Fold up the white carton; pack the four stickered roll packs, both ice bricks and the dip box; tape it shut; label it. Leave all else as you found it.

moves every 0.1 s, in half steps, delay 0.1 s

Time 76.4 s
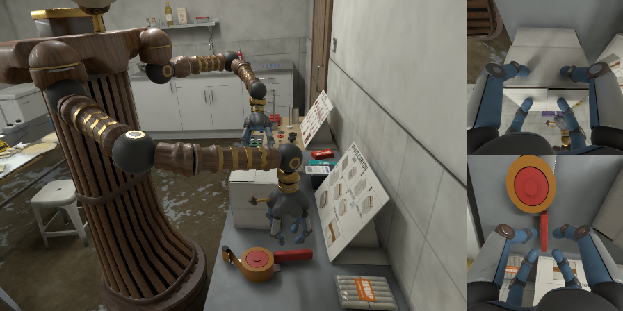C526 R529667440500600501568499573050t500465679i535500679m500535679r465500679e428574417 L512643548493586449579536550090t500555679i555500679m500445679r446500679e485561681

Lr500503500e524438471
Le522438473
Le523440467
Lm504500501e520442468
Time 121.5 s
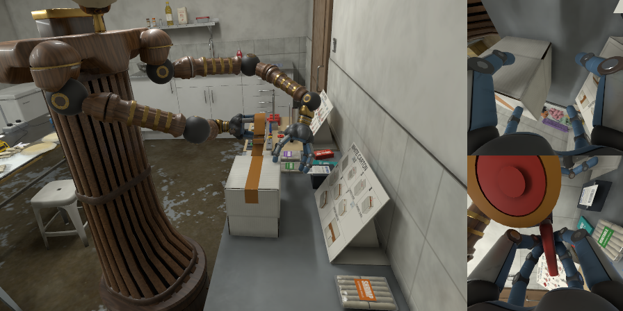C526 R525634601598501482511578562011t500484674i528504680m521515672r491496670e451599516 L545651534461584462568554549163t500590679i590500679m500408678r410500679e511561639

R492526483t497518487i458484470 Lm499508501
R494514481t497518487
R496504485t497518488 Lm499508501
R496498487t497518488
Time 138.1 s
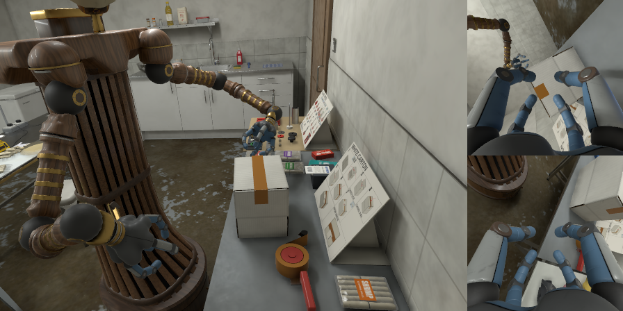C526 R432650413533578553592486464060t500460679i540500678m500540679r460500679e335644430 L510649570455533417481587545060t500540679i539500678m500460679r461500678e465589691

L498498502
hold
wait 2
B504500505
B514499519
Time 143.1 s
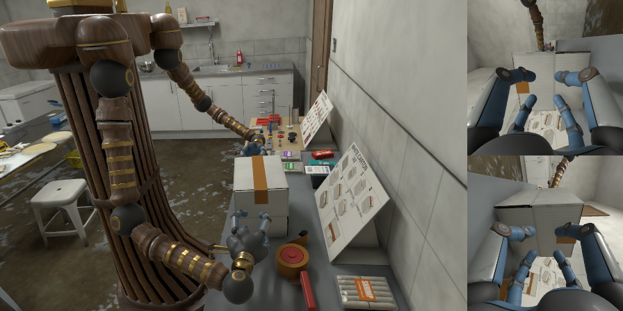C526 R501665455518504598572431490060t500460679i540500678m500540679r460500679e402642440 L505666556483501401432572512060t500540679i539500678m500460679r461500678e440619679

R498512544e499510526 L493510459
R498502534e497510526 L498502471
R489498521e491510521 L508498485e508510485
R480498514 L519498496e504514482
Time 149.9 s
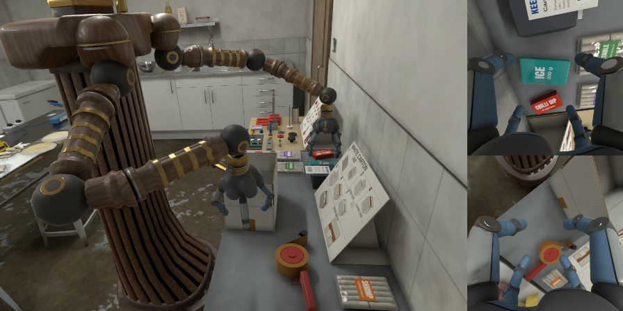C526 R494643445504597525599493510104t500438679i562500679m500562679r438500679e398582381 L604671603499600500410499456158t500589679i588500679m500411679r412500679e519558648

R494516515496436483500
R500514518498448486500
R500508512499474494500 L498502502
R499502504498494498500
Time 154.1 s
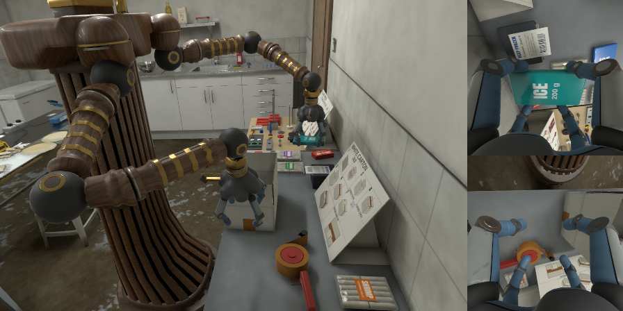C526 R493646448504597525581482556104t500438679i562500679m500562679r438500679e399581380 L577644584501600500412501453110t500569678i563506678m492439678r439492677e515537659

L413438438500496502500e504460486
L412454434499496504500t499473494i464472487m525534488e506470483
L410474434499496504500e512482473
L410488432500496502500t499473494i464471487m527535488e514488470
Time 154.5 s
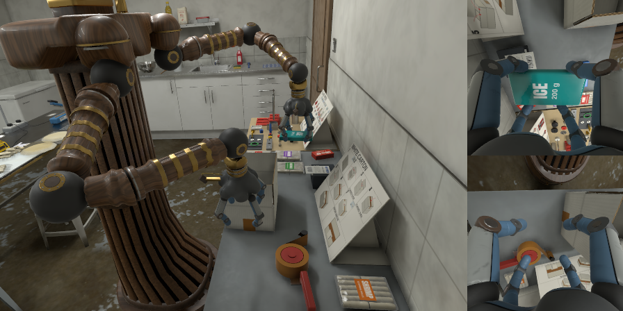C526 R493646448504597525581482556104t500438679i562500679m500562679r438500679e399580380 L558633569501600500413501450110t500569678i563506678m493439678r439492677e515526658

L408498431e519498462
L406500433498498502500t499473494m528535487r532531488e520502458
L408500435498496502500e520502454
L408500433t499473494m529535487e523508447
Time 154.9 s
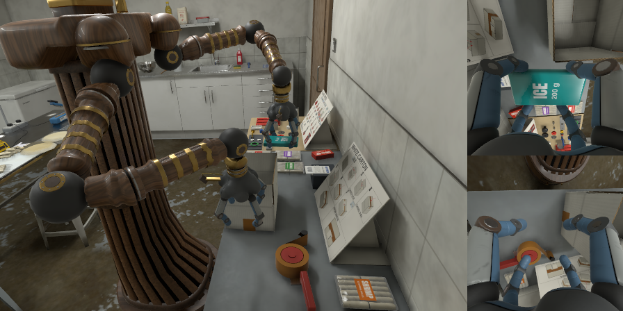C526 R493647448504597525581482556104t500438679i562500679m500562679r438500679e399580380 L538633554501600500415501448110t500569678i563506678m493439678r439492677e518524650

L408500433500498502500e524508441
L408502435500496502500t499473494m531535487e523508432
L410502436
L410500434498498500500
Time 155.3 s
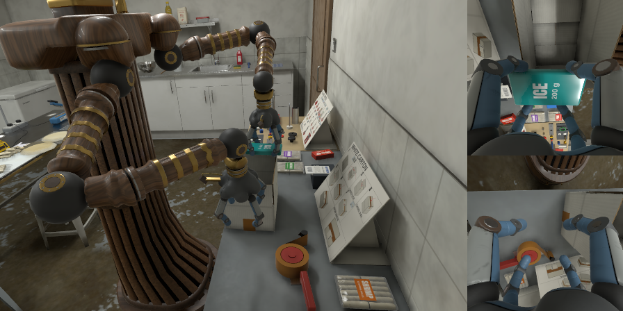C526 R493646448504597525581482556104t500438679i562500679m500562679r438500679e399581380 L518633538500600501416500445110t500569678i563506678m493439678r439492677e523524637

L432500453
L470498484500500502500
hold
hold
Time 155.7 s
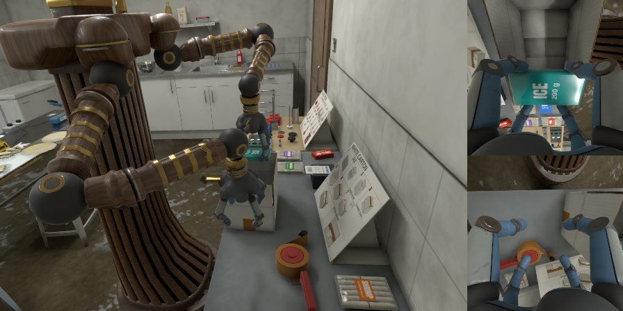C526 R493646448504597526581482556104t500438679i562500679m500562679r438500679e399581380 L507634530500600501417500445110t500569678i563506678m493439678r439492677e526527625

hold
hold
L502530498500496500500e504518488
L504566499500492500500e506544483
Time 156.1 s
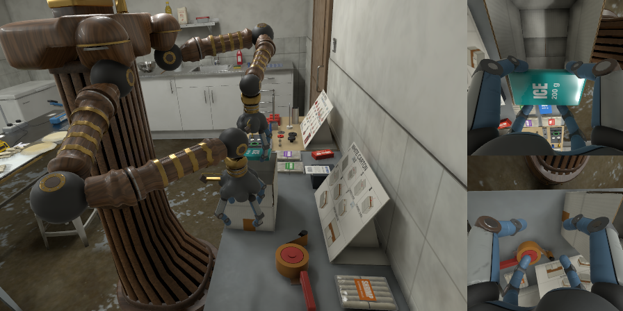C526 R493646448504597525581482556104t500438679i562500679m500562679r438500679e399581380 L507634530500600500417500445110t500569678i563506678m493439678r439492677e526527626

L504588501e506562483
L501596504e506564487
L497600504e502570482
L496600503e500570484
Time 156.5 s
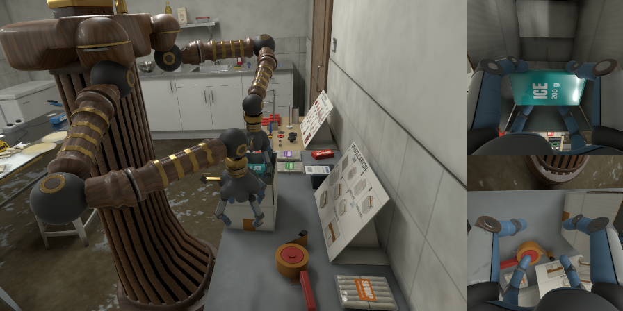C526 R493646448504597525581482556104t500438679i562500679m500562679r438500679e399581380 L508655530499600501419500442110t500569678i563506678m493439678r439492677e528539622

L496602503e498570486
L500600502e496568487
L500590502t499473494r533531488e494562485
L497576504e492556485
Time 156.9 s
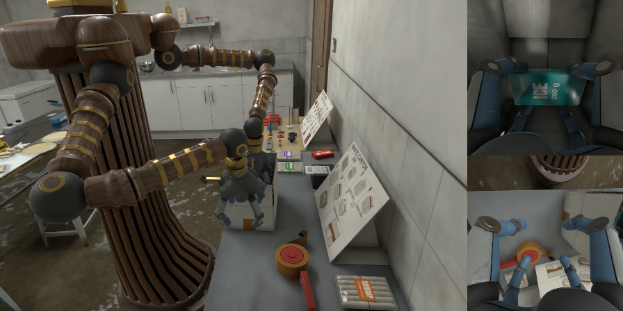C526 R493646448504597525581482556104t500438679i562500679m500562679r438500679e399581380 L508679529499600501419500442110t500569678i563506678m493439678r439492677e527555618

L497558504t499473494e493542491
L498542502t499479496i470479492m522529491r527523492e495530493
L498520502t500493499i490496499m504510499r510505499
Lt500501500i501500500m500499500r499500500
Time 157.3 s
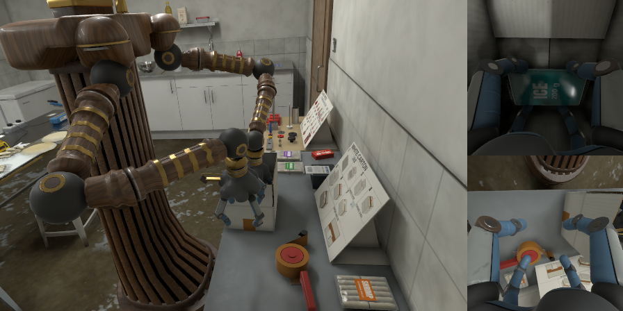C526 R493646448504597525581482556104t500438679i562500679m500562679r438500679e399581380 L508691529500600500419500442110t500569678i563506678m493439677r439492678e526564616

Lt500501500
Lt500502500i502498500m501498500r498501500
Lt500502500i502498500m501498500r498502500
Lt500505500i507497501m503492501r493503501
Lt500512500i515495501m505482501r483505501
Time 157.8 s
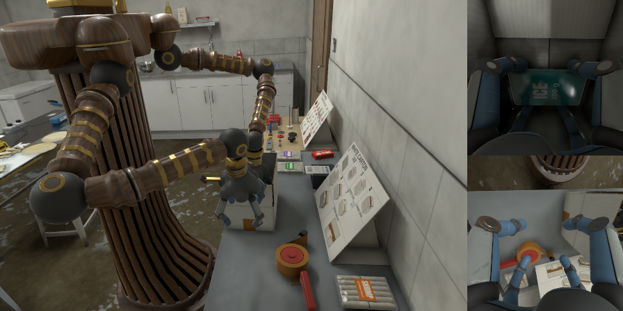C526 R493646448504597525581482556104t500438679i562500679m500562679r438500679e399581380 L508691530500600500419500442116t500572678i566507678m491437677r436491678e526565616

Lt500512501i517494501m506478501r479506501
Lt500505500i509496500m507479500r480507500
Lt500498500i502498500m507485499r487508499
Lm506491499r493507499
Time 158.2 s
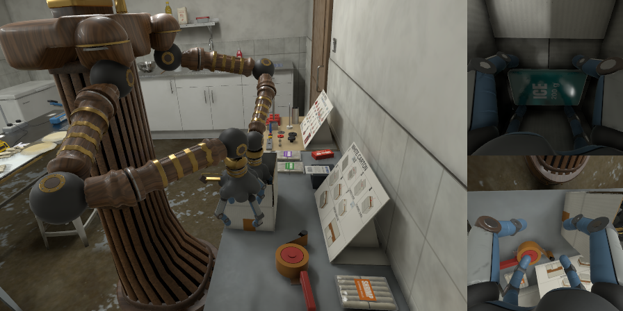C526 R493646448504597525581482556104t500438679i562500679m500562679r438500679e399581380 L508691529500600501419500442148t500583679i582501679m499415679r414499679e526565616

Lm504496500r504501500
Lm501500500r508498501
L498498502500500500500t500498500i497499500m499501501r504497501
L494492499510502497500m497506501r506498501
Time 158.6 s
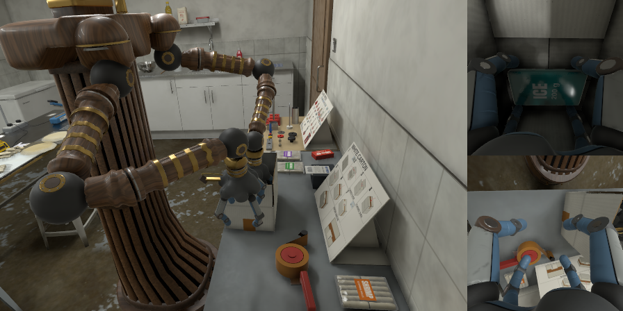C526 R493646448504597525581482556104t500438679i562500679m500562679r438500679e399581380 L508691530500600501419500442150t500580679i581500679m504411678r415501679e526565616

L488486496521504495500t500496500i494500500m497509501r508499500
L489486492525504495500t500493500m498512500r512500500
L493488495527502495500t500493500i493500500m499512500r512500500e502486420
L497492504523500495500t500495500i489500500m499512500r512500500
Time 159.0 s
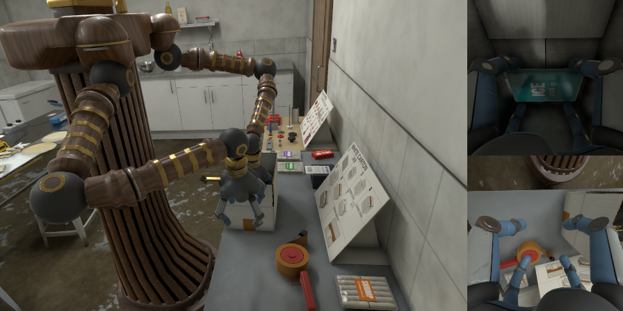C526 R493646448504597525581482556104t500438679i562500679m500562679r438500679e399581380 L506688529503599516417511445133t500574679i575500679m501422679r425500679e527563605

L500494514517500496500t500496500i488500500m500512500r512500500
L503498521510500497500t500503500i500499500m500512500r512500500
L503500523508500499500i504500500m500512500r511500500
L501500522508500499500m500511500r505500500
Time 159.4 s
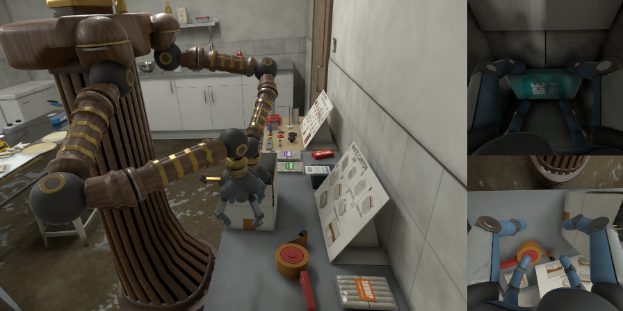C526 R493646448504597525581482556104t500438679i562500679m500562679r438500679e399581380 L507688532505596527418519447117t500573679i568500679m500436679r440500679e527561596

L502498518506500499500m500505500r504500500
L500500512t500499500i498499500m500501500
L499496506t500486499i480499498m500516496r518500495
L496478497t500473496i462499492m500533489r534500488e501486490
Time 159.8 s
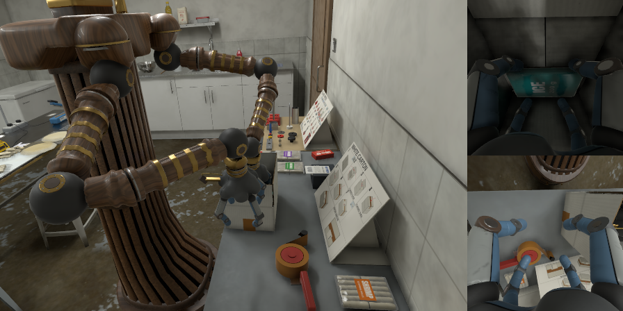C526 R493646448504597526581482556104t500438679i562500679m500562679r438500679e399581380 L508687535506595530418521447111t500574679i570501679m500443679r445500679e527561596

L496452487t500467492i454500485m500542481r541500481e504472488
L495428479t500478494i469500489m500527487r527500487e506458489
L493410477498500500500t500506504i518500507m500472510r470500511e507444495
L494402485490500503500e507442525
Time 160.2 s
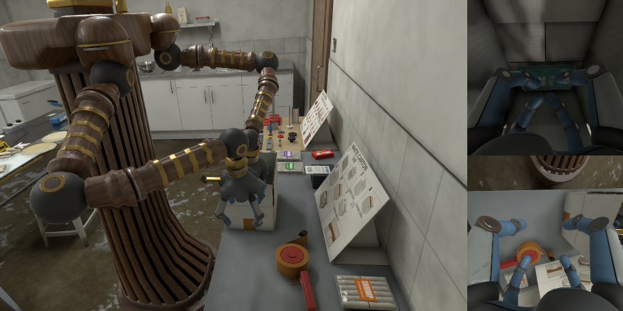C526 R493647448504597526581482556104t500438679i562500679m500562679r438500679e399581380 L507675531506595530418521447038t500541672i526500667m500483664r484500663e528554595

L496438497490500503500
L499482504
hold
L500500502
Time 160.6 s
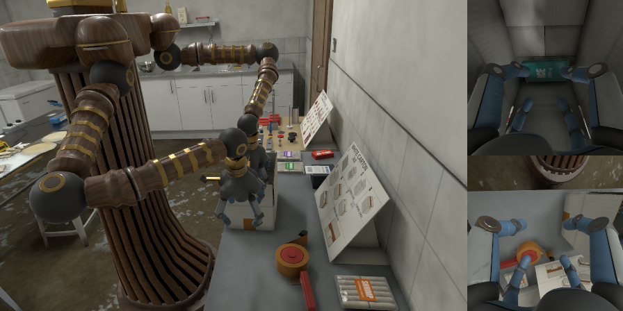C526 R493646448504597525581482556104t500438679i562500679m500562679r438500679e399581380 L506664530505597525418518446089t500555679i555500679m500446679r446500679e529546600

hold
L498492502498500500500
R498498502 L498472502494500501500
R498498500 L500448502488500502500
